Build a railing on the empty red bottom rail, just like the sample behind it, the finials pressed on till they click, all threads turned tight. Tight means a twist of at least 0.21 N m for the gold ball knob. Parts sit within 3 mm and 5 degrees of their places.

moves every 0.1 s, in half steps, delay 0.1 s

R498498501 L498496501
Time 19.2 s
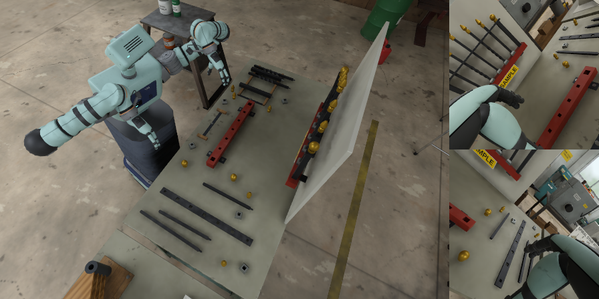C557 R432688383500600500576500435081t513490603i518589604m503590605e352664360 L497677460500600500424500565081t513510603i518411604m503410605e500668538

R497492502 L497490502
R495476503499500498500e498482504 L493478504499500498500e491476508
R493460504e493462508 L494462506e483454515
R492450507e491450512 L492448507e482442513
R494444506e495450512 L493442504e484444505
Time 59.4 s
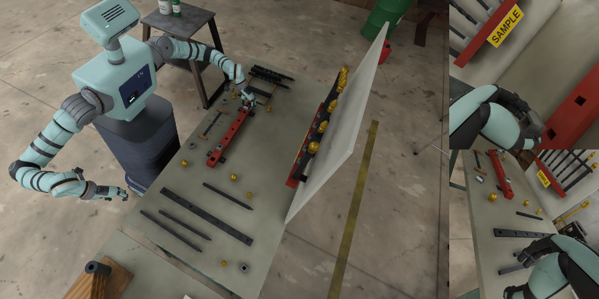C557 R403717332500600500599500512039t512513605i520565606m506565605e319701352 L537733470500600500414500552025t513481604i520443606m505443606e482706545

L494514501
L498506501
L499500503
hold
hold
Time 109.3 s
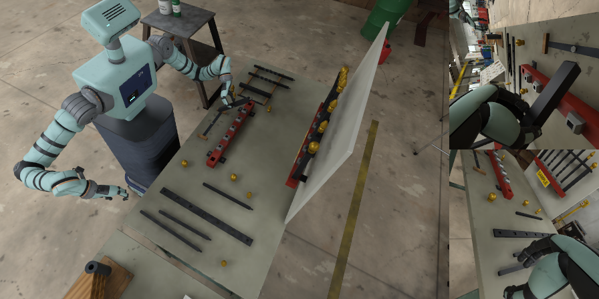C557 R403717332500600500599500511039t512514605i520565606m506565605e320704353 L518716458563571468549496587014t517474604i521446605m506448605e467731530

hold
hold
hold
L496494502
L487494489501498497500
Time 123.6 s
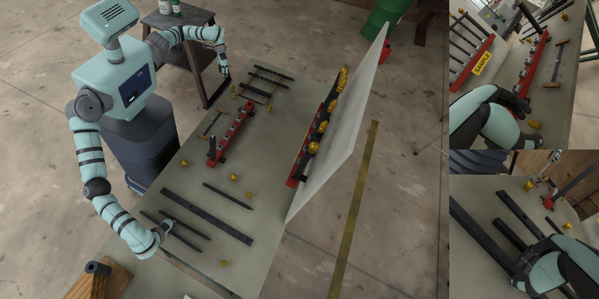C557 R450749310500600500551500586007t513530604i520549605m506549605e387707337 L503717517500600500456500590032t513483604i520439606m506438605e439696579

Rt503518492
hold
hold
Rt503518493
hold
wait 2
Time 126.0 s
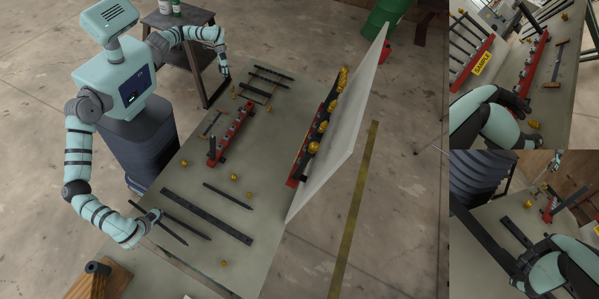C557 R439737316500600500551500586007t514529604i520549605m506548605e370705333 L503717517500600500456500590032t513483604i520439606m506438605e439696579

B500536500
B500546501
B500554501
B500557501
B500555501
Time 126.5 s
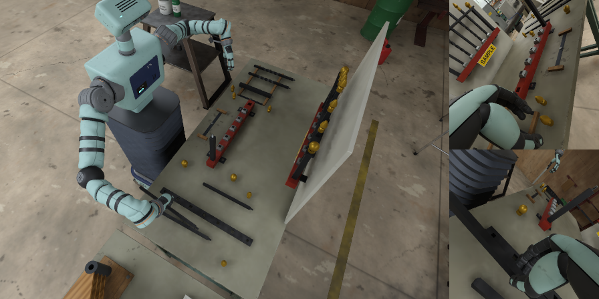C557 R450736335500600500551500586007t514529604i520549605m506548605e380704351 L513717535500600499455500590032t513483604i520439606m506438605e448696597

B500548500
B500537500
B500523500
B500510500
hold
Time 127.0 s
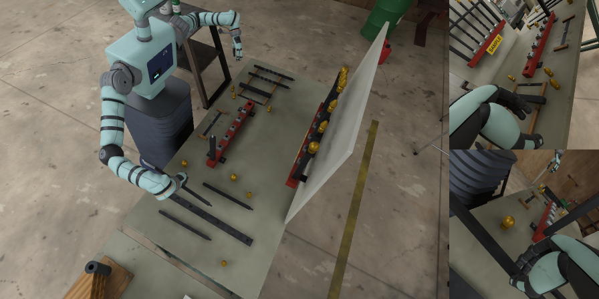C557 R461736356500600500551501586007t514529604i520549605m506548605e392705372 L524717557500600499455501589032t513483604i520439606m506438605e459696617

hold
hold
hold
hold
hold
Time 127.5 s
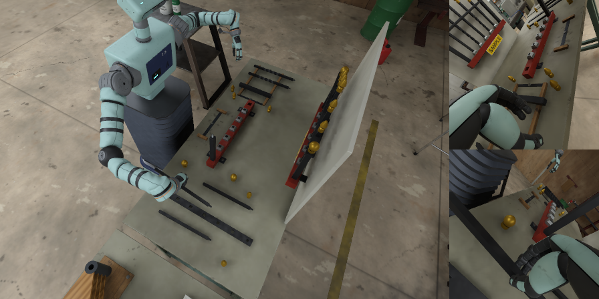C557 R460737355500600500551500586007t514529604i520549605m506548605e392705372 L524716556500600500455500589032t513483604i520439606m506438605e459696618

hold
hold
R502484508499500498500
R508470519497500495500
R517450532495500491500
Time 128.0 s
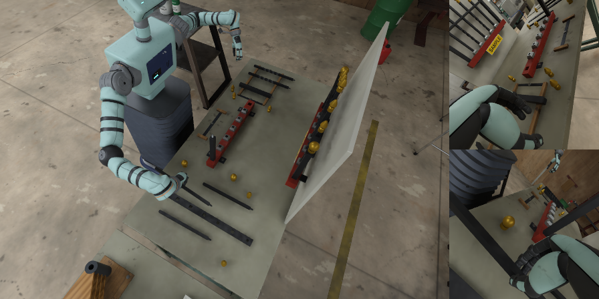C557 R461736356500600500551500586007t514529604i520549605m506548605e392704372 L524716556500600500455500589032t513483604i520439606m506438605e459696618

R525434546493498488500
R529422555490498485500
R533414557491500482500
R533410557491500482500e518486495
R533412557491498482500
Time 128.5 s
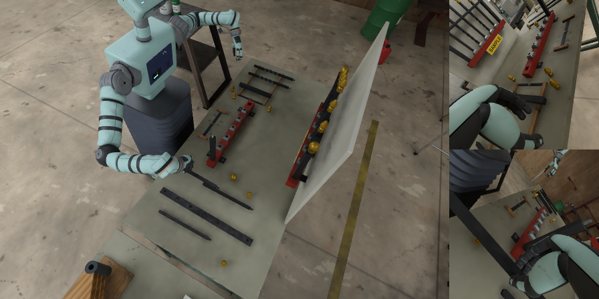C557 R469718368512599492550501587007t514529604i520549605m505548605e391701370 L524717556500600500455500589032t513483604i520439606m506438605e459696618

R534412559491498482500
R532412560491498482500
R534412559491498482500
R534414559491498482500e547472495
R533414557492498481500e554472498
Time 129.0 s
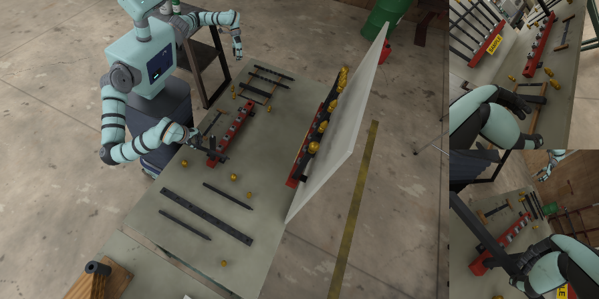C557 R479695383528594482549502587007t514529604i520549605m505548605e399694368 L524717556500600500455500589032t513483604i520439606m506438605e459696617

R533412557492498481500
R531412558491498482500
R531418558491500482500
R530434556490498481500e557476513
R529456555488498477500
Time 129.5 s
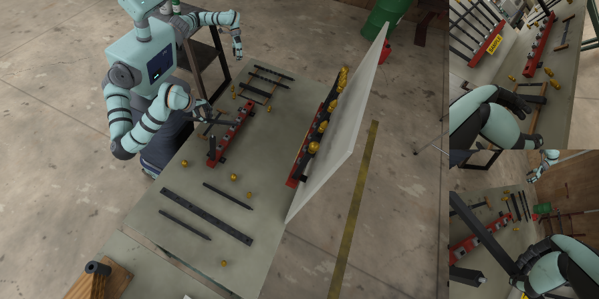C557 R489672399543587474549502587007t514529604i520549605m506548605e414682368 L524717556500600500455500589032t513483604i520439606m506438605e459696618

R528486553485498472500
R527514549482498471500
R526530548481496469500
R524536549480496467500
R524538549480498467500e523588547
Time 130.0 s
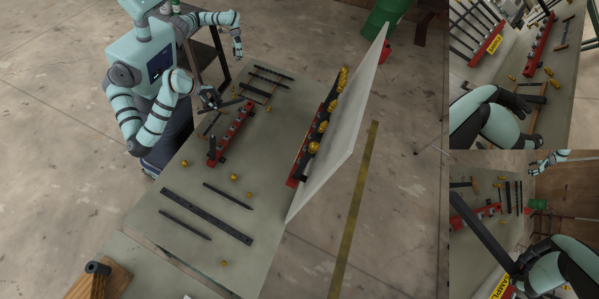C557 R499671413563568463547504588007t515529604i520549605m506548605e425689374 L524717556500600500455500589032t513483604i520439606m506438605e459696618

R525540550480498467500
R525540550480496467500
R524540549480496467500
R526542548480498467500
R526542548480498467500
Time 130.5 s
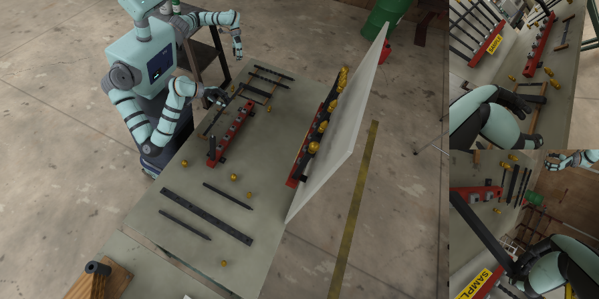C557 R508681426580539455547506588007t515529604i520549605m506548605e429712389 L524717556500600500455500589032t513483604i520439606m506438605e459696618

R525542546480498467500
R524542544481498469500
R520542537484496475500
R513540529488496482500
R506532515492498489500
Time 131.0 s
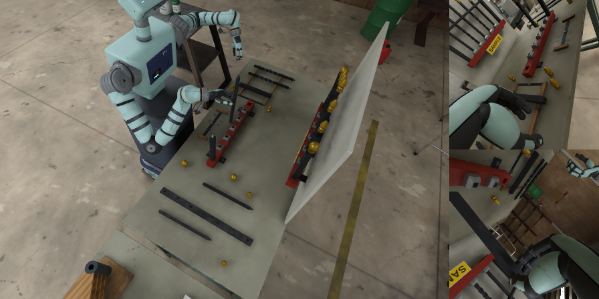C557 R516691438588507452547508588007t515529604i520549605m506548605e423728401 L524717556500600500455500589032t513483604i520439606m506438605e459696617

R501522506494500494500
R496510502
hold
hold
hold
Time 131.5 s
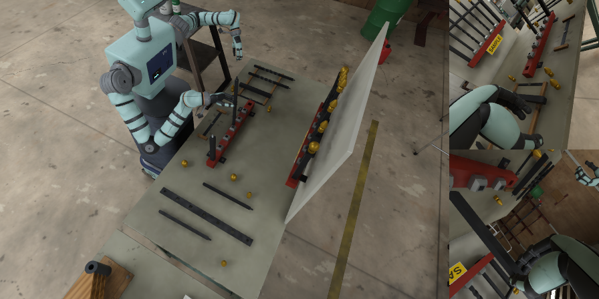C557 R517697441588500453547509588007t515529604i520549605m506548605e419731403 L524717556500600500455500589032t513483604i520439606m506438605e459696618

R497498499498496501500
R497502499496492502500
R498504496498492501500
R496506497
R497508499
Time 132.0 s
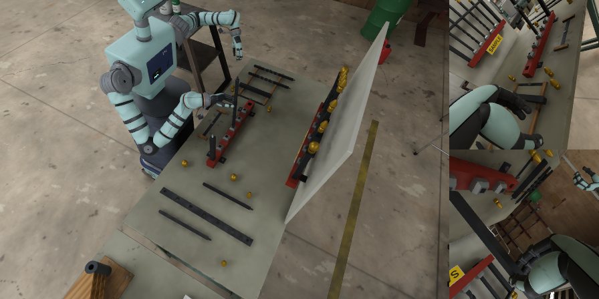C557 R517698441590500457543511590007t515529604i520549605m506548605e419729400 L524717556500600500455500589032t513483604i520439606m506438605e459696618

R497508499
R496508500
R497494499
hold
hold
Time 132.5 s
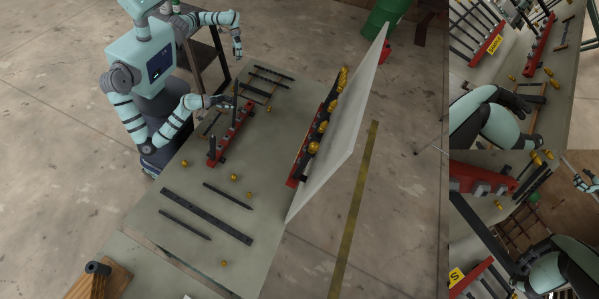C557 R517699441590500457543511590007t514529604i520549605m505547605e418730400 L524717556500600499455500589032t513483604i520439606m506438605e460696617

hold
hold
hold
R496492500
R496486500498502501500
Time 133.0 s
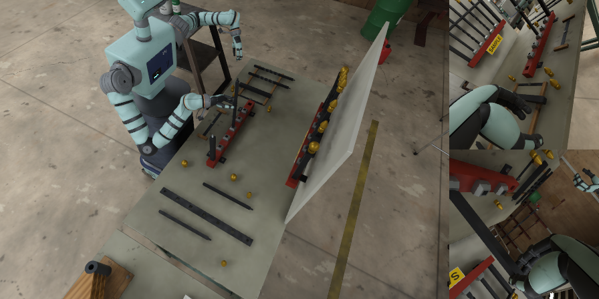C557 R517699441590500457543511590007t515529604i520549605m505547605e418729400 L524717556500600500455500589032t513483604i520439606m506438605e459696617

R496482500
R496482500
R496488500
R496492500
hold
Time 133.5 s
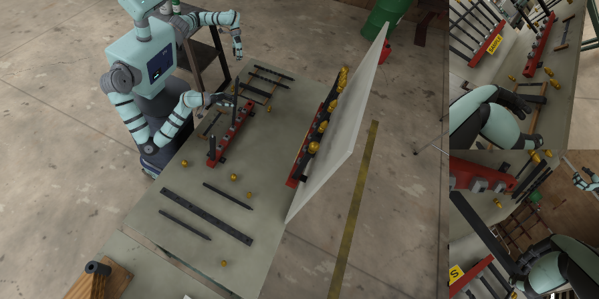C557 R517696441590500456544512589007t515529604i520549605m505547605e420729400 L524717556500600500455500589032t513483604i520439606m506438605e459696618

hold
hold
R497500499499500498500
R497506499
R496508497
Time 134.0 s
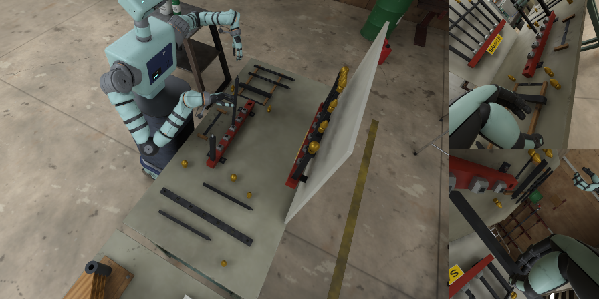C557 R517697441590500456544512589007t515529604i520549605m505547605e419729400 L524717556500600500455500589032t513483604i520439606m506438605e459696618

R496508497
R496508500500498500500
R496508500
R497506499
R497506499
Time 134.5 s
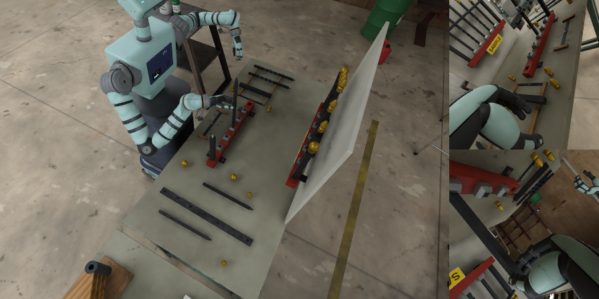C557 R517700441590500457543512590007t515529604i520549605m505547605e417730400 L524717556500600500455500589032t513483604i520439606m506438605e459696618

R497506499
R497508499
R496508500
R496506500
R497506499
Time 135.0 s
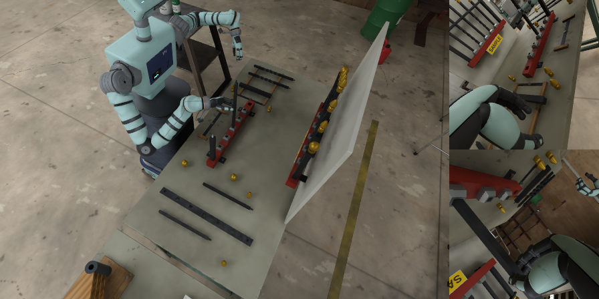C557 R517703441590500457543512590007t515529604i520549605m505547605e415731400 L524717556500600500455500589032t513483604i520439606m506438605e459696618

R497506499
R497502499
hold
hold
R496506500
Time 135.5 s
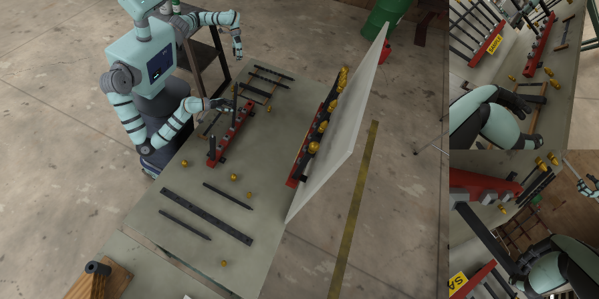C557 R517705441590500457543512590007t515529604i520549605m505547605e414731401 L524717556500600500455500589032t513483604i520439606m506438605e459696618

R496514500
R496520500
R496520500502500499500
R497514499
R497508499
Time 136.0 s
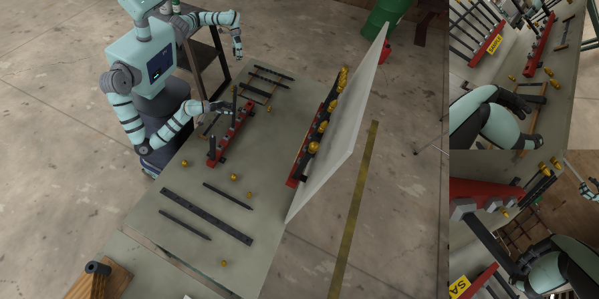C557 R516710441590500457543511590007t515529604i520549605m506548605e412733402 L524717556500600500455500589032t513483604i520439606m506438605e459696618

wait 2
R497496499
hold
Rt501514495i499492497m499493497
Rt500505499i500497499m500498499
Rt500499500i500501500m500501500
Rt500499500i499501500m500501500
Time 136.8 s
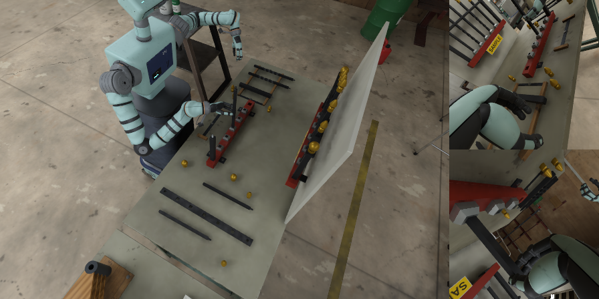C557 R517711441590500457543511590008t515528604i521549605m505548605e411734402 L524717556500600500455500589032t513483604i520439606m506438605e459696617

Rt499498500i499502500m500502500
R497498499t499498500i500502500m500502500
Rt499495500i500506500m500507500
Rt499494500i500506500m500507500
Rt498496500m500506500
hold
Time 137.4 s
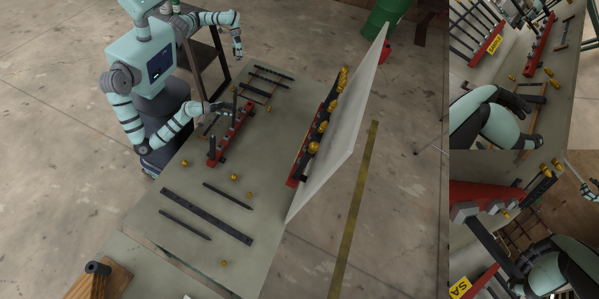C557 R517711441590500457543511590020t515523605i520556606m505555605e411734402 L524717556500600500455500589032t513483604i520439606m506438605e460696617

hold
hold
hold
R484496504 L506498506500504500500t500504500i500496500m500496500
R469498510 L518498517500510500500
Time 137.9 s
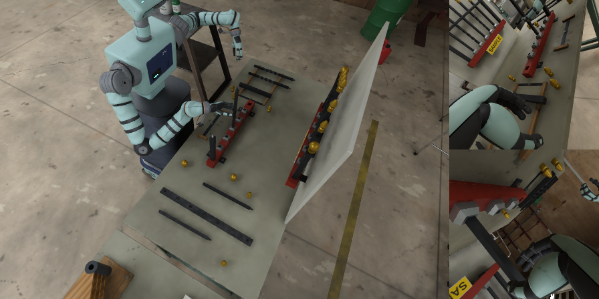C557 R517711441590500457543511590024t513521605i520557606m506558605e411734402 L524717556500600500455500589032t513483604i520439606m506438605e460696617

R455502509504502503500 L535500531500520500500
R445506500507506505500 L549502544500528500500
R449514477512510509500 L560504552502532499500
R457520455516514517500 L565504554501534497500
R464526438520516521500 L566508535501536497500e570488474
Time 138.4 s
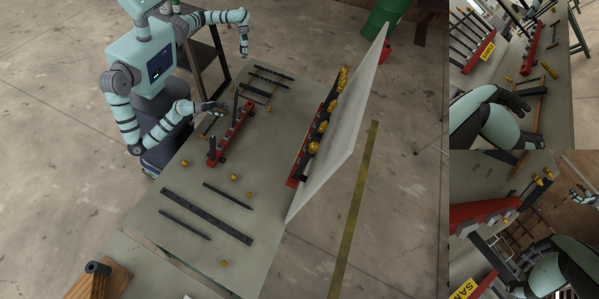C557 R505713440588506453546508588024t513521605i520557606m506558605e401737404 L535718566499600499475500597039t513487604i520435606m506434605e468693616

R468530428523518522500 L567514510502536499500e580492464
R471530425523518522500 L565520477502534499500e585500452
R473530424523518522500 L565526452501534497500
R470528423523520522500 L565530435503536496500
R466528425523520522500e466488484 L564532429503536496500
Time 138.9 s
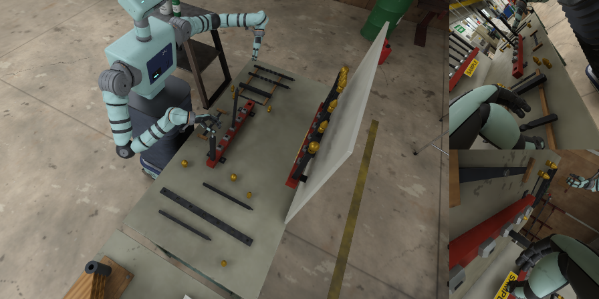C557 R496723421576534445559501581024t513521605i520557606m505558605e390735399 L554724566499600499509501600040t513487604i520435606m506434605e490692604

R462524430525518521500 L563530427501536497500
R454520432524520519500 L561530428501534497500
R447514435524522519500 L553532438503530496500
R442510438525520516500 L541532449503524496500
R437508438525520516500 L525526466501514497500
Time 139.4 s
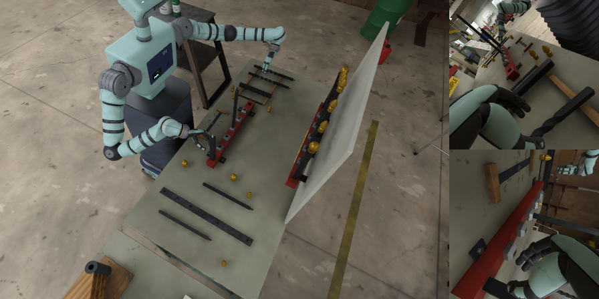C557 R485731402556560443573497568024t513521605i520557606m505558605e378730393 L572734548499600499541501591040t513487604i520435606m506434605e513694576

R436508439525522516500e450470484 L508516482502508499500
R437506443525522516500e451468485 L501508493
R436504444525522516500e452460483
R433498447525522516500e450454484
R431490453526520515500e449448485
